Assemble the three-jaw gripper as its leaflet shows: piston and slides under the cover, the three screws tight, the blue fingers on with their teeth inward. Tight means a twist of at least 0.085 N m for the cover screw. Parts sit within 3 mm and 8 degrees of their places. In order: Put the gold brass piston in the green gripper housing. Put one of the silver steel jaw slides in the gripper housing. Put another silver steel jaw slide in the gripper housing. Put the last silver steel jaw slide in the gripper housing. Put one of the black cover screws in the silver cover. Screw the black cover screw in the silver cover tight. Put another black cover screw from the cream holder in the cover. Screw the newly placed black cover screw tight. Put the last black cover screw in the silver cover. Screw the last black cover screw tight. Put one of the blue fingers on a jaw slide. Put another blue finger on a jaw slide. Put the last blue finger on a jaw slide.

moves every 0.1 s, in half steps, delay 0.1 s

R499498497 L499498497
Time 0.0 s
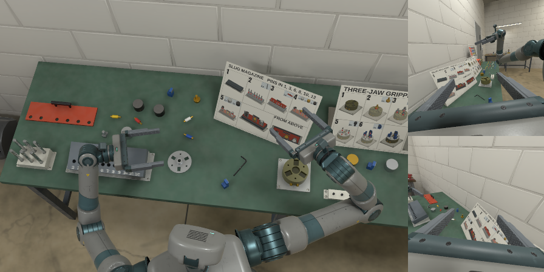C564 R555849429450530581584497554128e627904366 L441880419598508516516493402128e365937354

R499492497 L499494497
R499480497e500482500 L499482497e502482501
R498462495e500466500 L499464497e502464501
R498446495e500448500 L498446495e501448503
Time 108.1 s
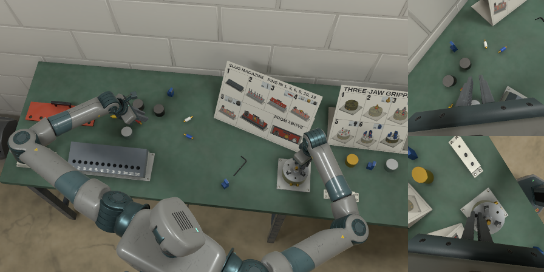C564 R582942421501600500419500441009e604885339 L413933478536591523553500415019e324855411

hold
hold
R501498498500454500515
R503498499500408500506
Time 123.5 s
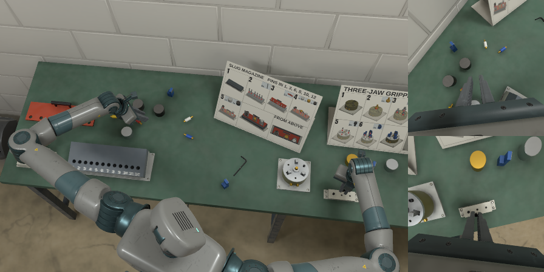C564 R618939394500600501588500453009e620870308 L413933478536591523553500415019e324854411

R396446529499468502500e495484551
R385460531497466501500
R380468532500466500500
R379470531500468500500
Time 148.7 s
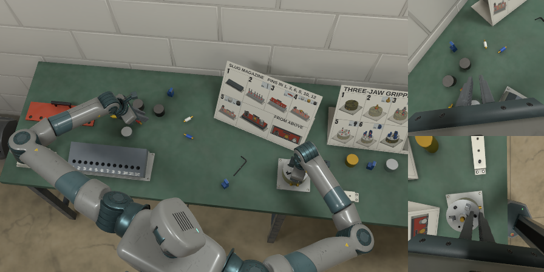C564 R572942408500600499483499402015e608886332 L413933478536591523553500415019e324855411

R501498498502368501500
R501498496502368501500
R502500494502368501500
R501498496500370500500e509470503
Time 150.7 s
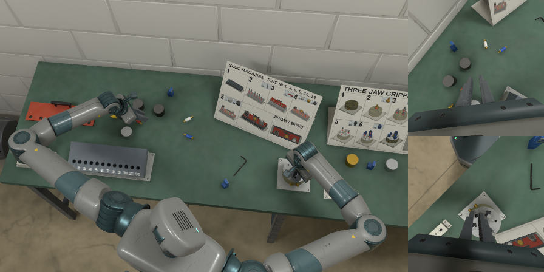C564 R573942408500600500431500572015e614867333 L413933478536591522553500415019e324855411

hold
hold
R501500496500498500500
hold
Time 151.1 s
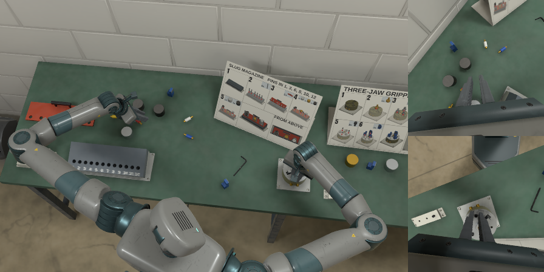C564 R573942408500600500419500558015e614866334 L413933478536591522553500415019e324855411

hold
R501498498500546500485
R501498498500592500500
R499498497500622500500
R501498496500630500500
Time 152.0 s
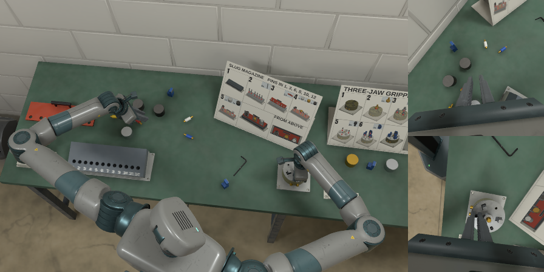C564 R572942408500600500530500595009e613871333 L413933478536591522553500415019e324855411

R502498494501632498500
R502498494500632500500
R502498494500632500500
R502498494500632500500
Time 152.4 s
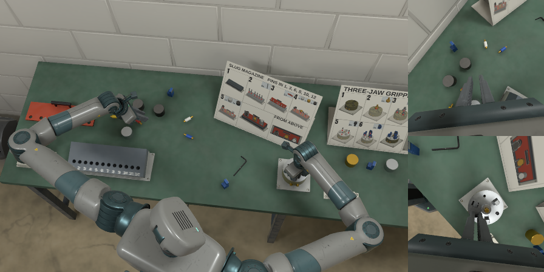C564 R572942408500600500590500543009e612874332 L413933478536591522553500415019e324855411

R502498494500630500500
R500498494500630500500
R500498494500632500500
R500498494498632499500
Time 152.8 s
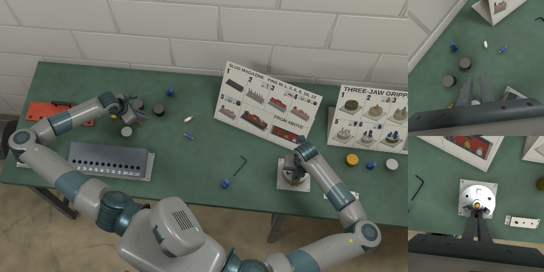C564 R573942408500600501593500464009e611878332 L413933478536591522553500415019e324855410

R500498494498632499500
R499498496498632499500
R499498496500632500500
R499498496500630500500e490520503
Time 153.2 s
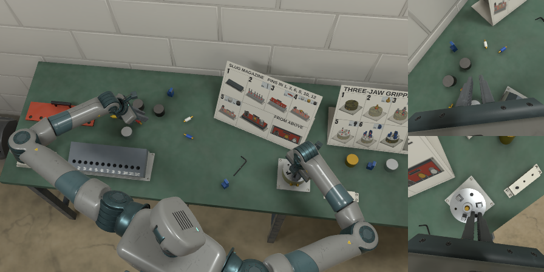C564 R573942408500600500537500407009e610883332 L413933478536591522553500415019e324855410

R499498496500630500500
R499498496500632500500
R499498496500632500500
R499498496500624500500
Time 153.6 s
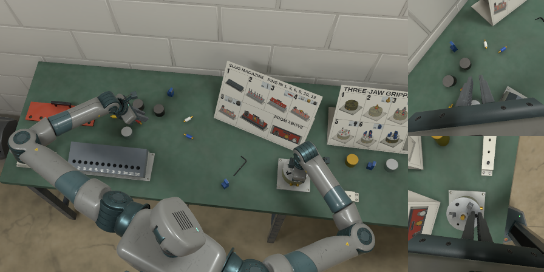C564 R573942408500600500458500409009e608887331 L413933478536591522553500415019e324855411

R499498496500586500500
hold
hold
hold
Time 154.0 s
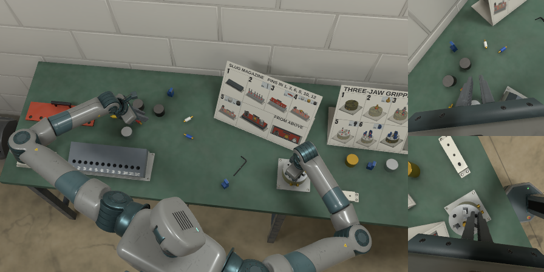C564 R573942408500600500427500431009e607889331 L413933478536591522553500415019e324855411

hold
R499498496499456502514
R499498496499410502506
R501498498500378500500
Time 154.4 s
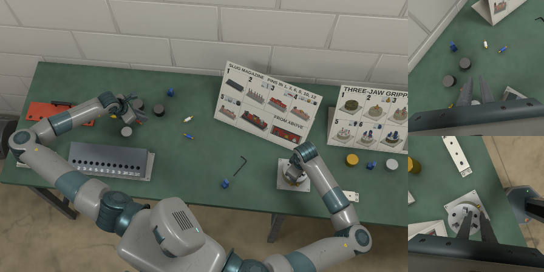C564 R573942408500600499444500417019e607888331 L413933478536591522553500415019e324855411

R496498501502368501500
R500498500500366500500
R501498498500368500500
R503498497500368500500
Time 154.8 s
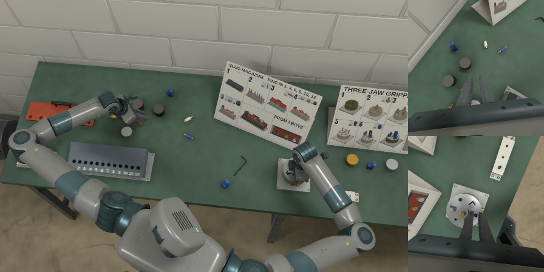C564 R572942408501600500523500403015e609883332 L413933478536591522553500415019e324855411

R501498496499368502500
R501498496499368502500e509470503
R501498496499370502500
R501498498502370501500
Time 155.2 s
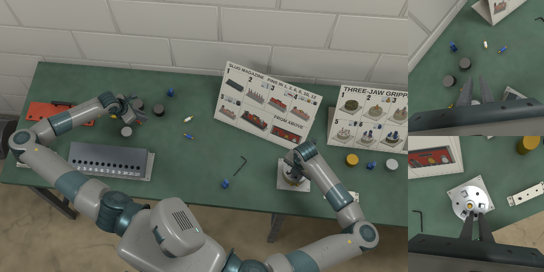C564 R573942408500600499587499450015e611878332 L413933478536591523553500415019e324854411

R501498498502368501500
R501498498502368501500
R501498496499368502500
R501498496499368502500
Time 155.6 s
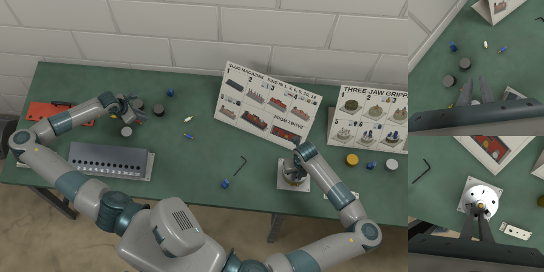C564 R573942408500600500596500529015e612875332 L413933478536591522553500415019e324854411

R501498498500368500500
R501500498500370500500
R501498498500370500500
R501498496500370500500
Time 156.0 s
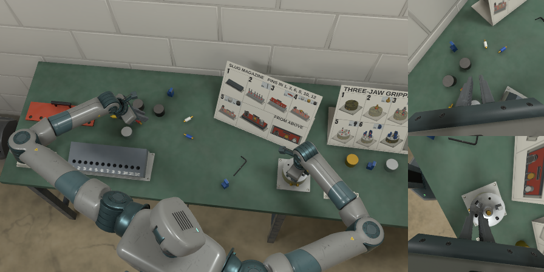C564 R573942408500600500544500590015e613872333 L413933478536591522553500415019e324854411

R501498496500368500500
R499498496499368502500
R499498497499368502500
R501500498500368500500e502480507
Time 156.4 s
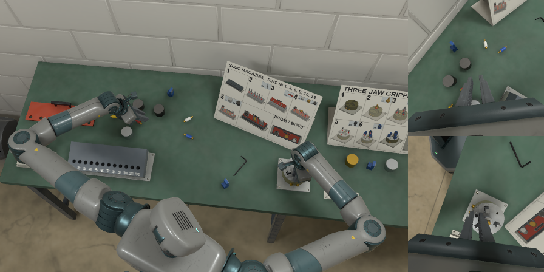C564 R572942408500600500465500594015e613869333 L413933478536591522553500415019e324854411

R501498498500376500500
R501498498500414500500
hold
R501498496500488500500
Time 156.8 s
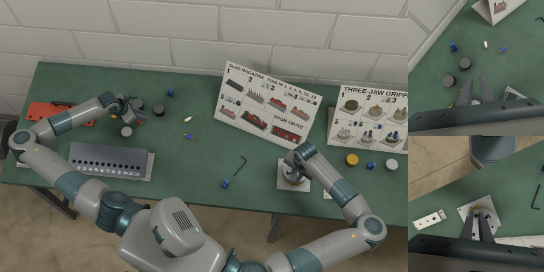C564 R573942408500600500419500559015e614866334 L413933478536591522553500415019e324854411

hold
hold
R501498498500544500485
R501498498500590500500
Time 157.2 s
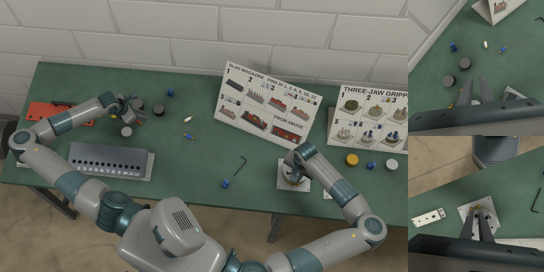C564 R572942408500600500423500563009e614866334 L413933478536591522553500415019e324854411

R501500496500622500500
R501500496500630500500
R501500496500632500500
R501500496500632500500
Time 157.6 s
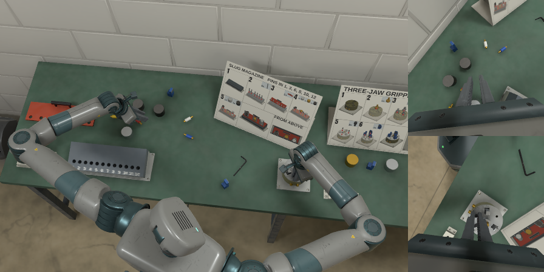C564 R572942408500600500489500599009e613870333 L413933478536591522553500415019e324854411

R501500496500632500500
R501500496501632498500e497510501
R502500494500632500500
R502500494500632500500
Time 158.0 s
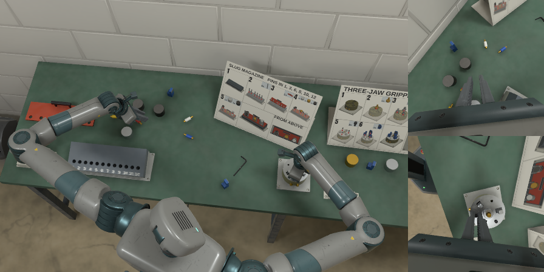C564 R572942408500600500565500576009e613872333 L413933478536591522553500415019e324855411

R502500494500632500500
R502500494498632499500
R502500494498630499500
R500500494498630499500
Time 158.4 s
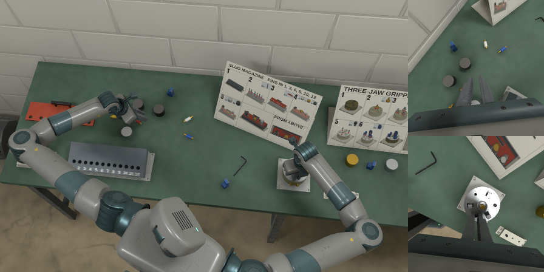C564 R573942408500600500600500504009e612876332 L413933478536591522553500415019e324855411

R500500494500632500500
R500500494500632500500
R500500494500632500500
R500500494500632500500
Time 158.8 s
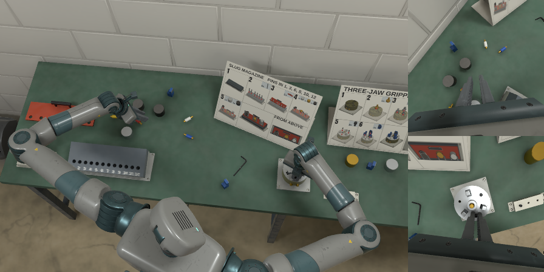C564 R573942408500600501571500430009e611880332 L413933478536591522553500415019e324855411

R500500494500632500500
R499500496498630499500
R499500496497632501500
R499500496499632502500e489524502
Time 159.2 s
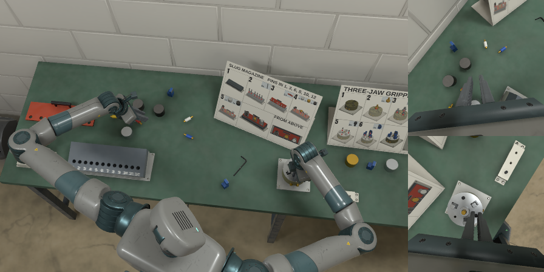C564 R572942408500600500498500400009e609885332 L413933478536591522553500415019e324855410

R501500496500632500500
R501500496500624500500
R499500496500586500500
R499500496500544500500
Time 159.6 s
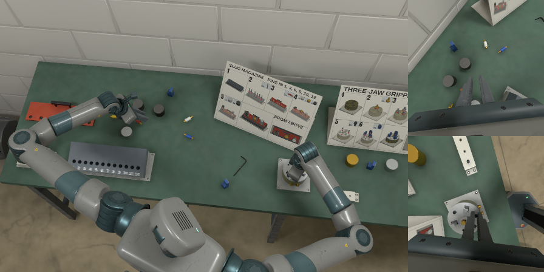C564 R573942408500600500432500427009e607889331 L413933478536591522553500415019e324855411

hold
hold
hold
R499498496500458500515
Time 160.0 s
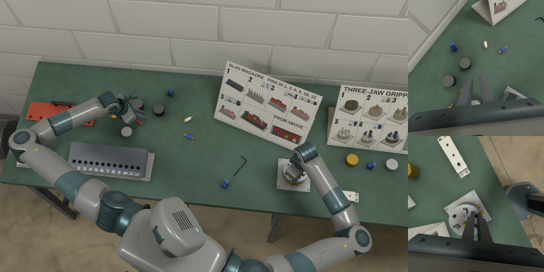C564 R573942408500600500427500431009e607889331 L413933478536591522553500415019e324855411

R499498496500414500506
R501496498500384500500
R497494501499376502500
R500494500500374500500
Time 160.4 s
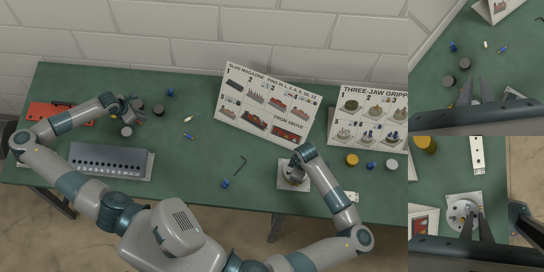C564 R573942408500600500479500402015e608885331 L413933478536591522553500415019e324855411

R501494498500376500500
R501494496502376501500
R501496496500376500500
R501496496500376500500e509470503
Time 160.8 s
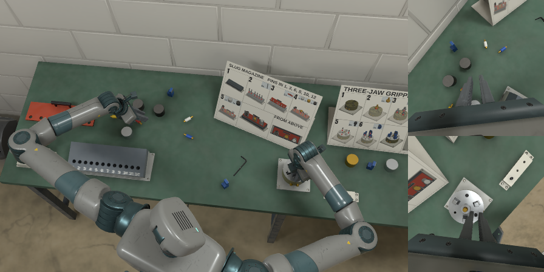C564 R573941408500600500553500415015e610881332 L413933478536591522553500415019e324855411

R501496498500376500500
R501494498499376502500
R501496498499376502500
R501494498499376502500
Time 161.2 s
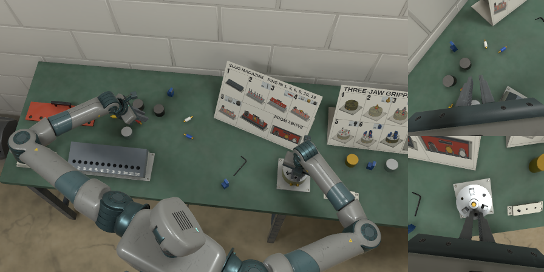C564 R573941408500600499597499476015e611876333 L413933478536591522553500415019e324855411

R501496496502382501500
R501496496502418501500
hold
R501498498500488500500
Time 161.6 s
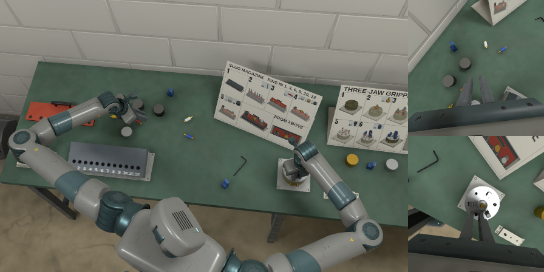C564 R573940408500600500595500531015e612874332 L413933478536591522553500415019e324855411

hold
hold
R501498498500500500485
hold
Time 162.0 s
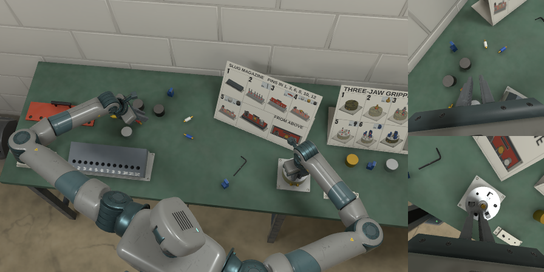C564 R573940408500600500595500532007e612874333 L413933478536591522553500415019e324855411

hold
R501502496
R501508496
R501514496
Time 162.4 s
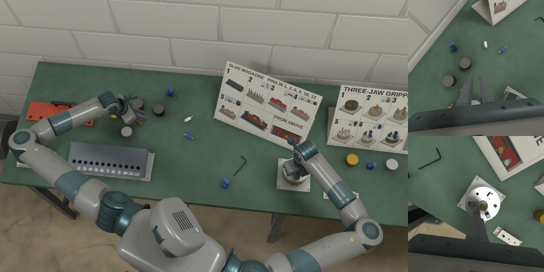C564 R573941408500600500595500532000e612874332 L413933478536591522553500415019e324855411

R499516497
R499522497
R499528496
R499534496
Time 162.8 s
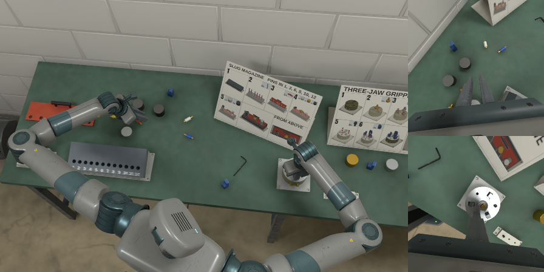C564 R573941408501600501595499532000e612874333 L413933478536591523553500415019e324855411

R499540496499502502500
R499542496497512501500
R499544496497522501500
R501546496497528501500
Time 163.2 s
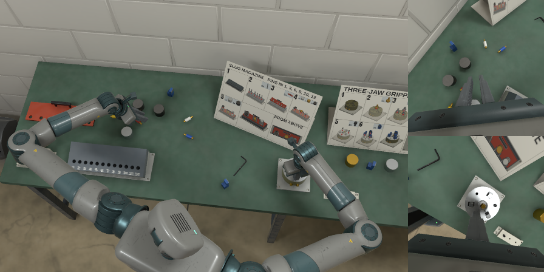C564 R573941408501600501597499526000e612875333 L413933478536591523553500415019e324855411

R499546496499532502500
R501546496499532502500
R501546496499534502500
R501544496497534501500
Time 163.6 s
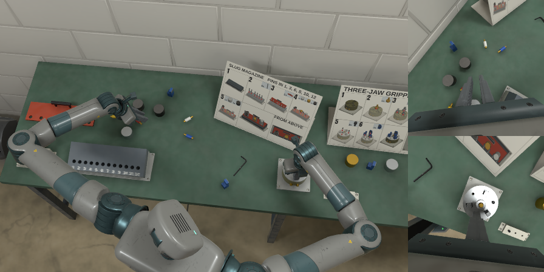C564 R573941408501600501600499508000e612876332 L413933478536591523553500415019e324855411

R499544496497534501500
R499546496497532501500
R499546496499530502500
R499546496499522502500
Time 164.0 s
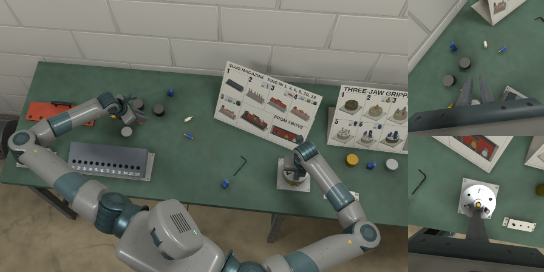C564 R573941408500600500599500489000e611877332 L413933478536591523553500415019e324855411

hold
hold
hold
R499524496
R499504496
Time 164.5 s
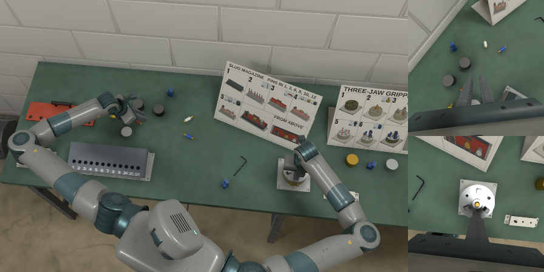C564 R573941408500600501599500484000e611877332 L413933478536591523553500415019e324855411

R499490497
R499476497
R499460496
R498454493
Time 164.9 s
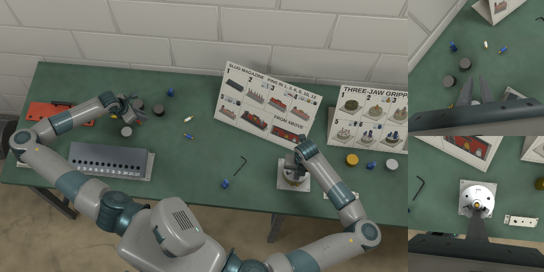C564 R573939409500600500599500484000e612876333 L413933479536591522553500415019e324855411

R499466496
hold
hold
hold
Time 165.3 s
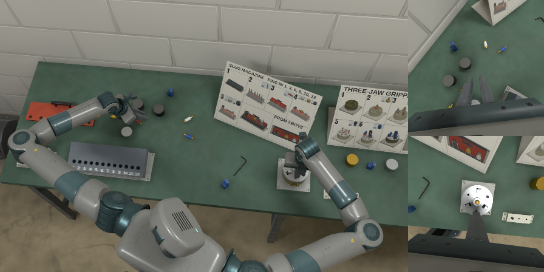C564 R572933408500600500599500483000e612874333 L413933478536591523553500415019e324855411

hold
R524488487500502500524
R550478478
R583470470501504498500
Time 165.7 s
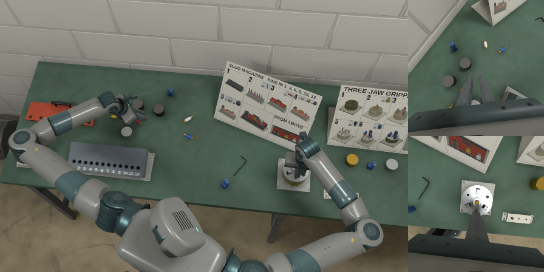C564 R574932407500600500599500483024e613872330 L413933478536591522553500415019e324854411

R600470463
R611474461500504500500
R617484459500504500500
R614508460500504500500
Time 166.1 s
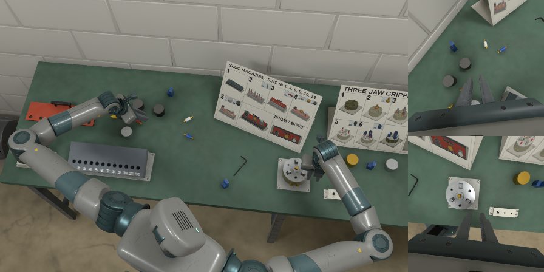C564 R592928401500600500598500481024e618868319 L413933478536591523553500415019e324854411

R607536462500504500500
R584570468501504498500
R559596477501506498500
R530608487
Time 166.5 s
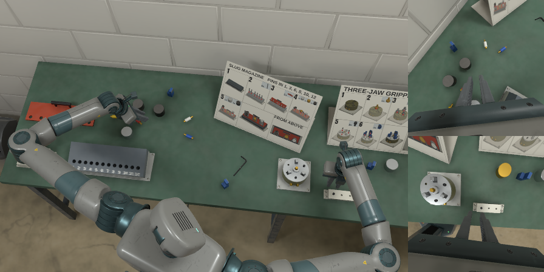C564 R610935395500600500598500478024e620870310 L413933478536591523553500415019e324855411

R515604493
R503580497
R501554498
R498530499
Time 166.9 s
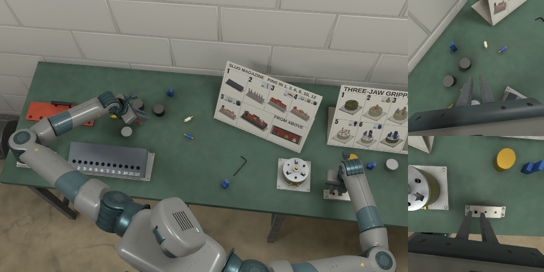C564 R613952394500600500597500477024e618876310 L413933478536591522553500415019e324855411

R499518497
R499510497
hold
hold
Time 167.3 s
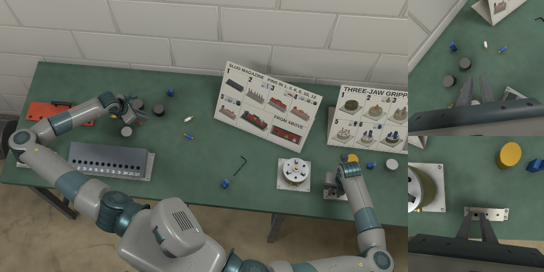C564 R613956394500600500597500477024e618878310 L413933478536591523553500415019e324855411

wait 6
R500500500500500500476
hold
hold
R499498497
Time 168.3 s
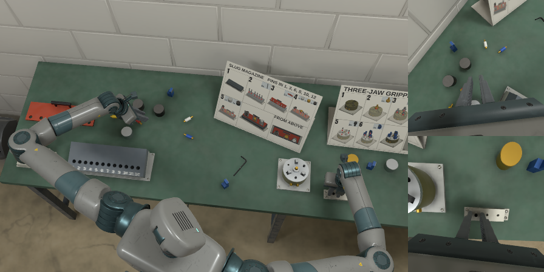C564 R613956395500600500597500477024e618878310 L413933478536591522553500415019e324855411

hold
hold
hold
hold
R501470498
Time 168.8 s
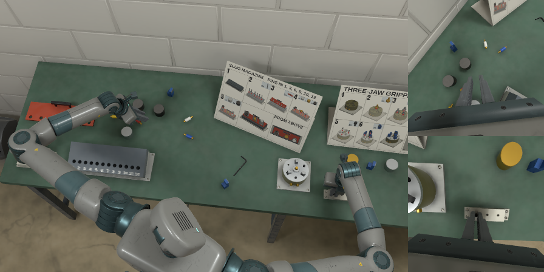C564 R612956395500600500597500477008e618878310 L413933478536591522553500415019e324855411

R499438497
R493404502500496500500e513454507
R482392508500490500500e510456514
R455402526500482500500e501466539
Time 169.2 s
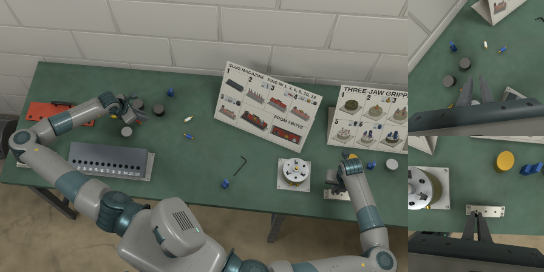C564 R611942395501600501598499479008e619871310 L413933478536591523553500415019e324855411

R423426545497474501500e490484564
R400450560497470501500e481494582
R392464566500468500500e475496593
R390470565500468500500e470498596
